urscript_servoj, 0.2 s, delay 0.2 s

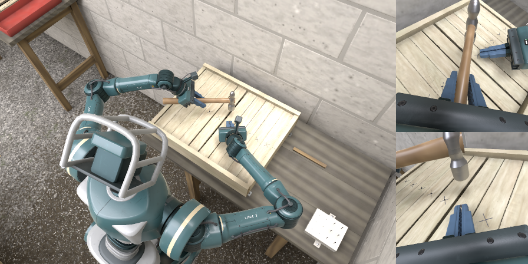R joints 82 43 -97 111 -145 34 56, 545 -44 140, 64 55 -53, 64 -76 -2, 3. L joints 78 45 -69 106 -98 62 3, 531 86 213, 40 -54 -74, -82 -58 -1, 21. Torso joints 262. Base. Camera -81 -406 1287, 38 34 -86, 60 -80 -5
servoj([1.4325, 0.7580, -1.6903, 1.9384, -2.5275, 0.6000, 0.9851]) # right
rq_move(249) # right
servoj([1.3643, 0.7912, -1.2096, 1.8423, -1.7116, 1.0801, 0.0597]) # left
rq_move(207) # left
set_torso([0.262])
set_base([0.000, 0.000, 0.0000])

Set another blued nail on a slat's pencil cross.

servoj([1.4239, 0.7516, -1.6960, 1.9287, -2.5287, 0.6007, 0.9802]) # right
rq_move(243) # right
servoj([1.3599, 0.7964, -1.2054, 1.8466, -1.7119, 1.0686, 0.0582]) # left
rq_move(255) # left
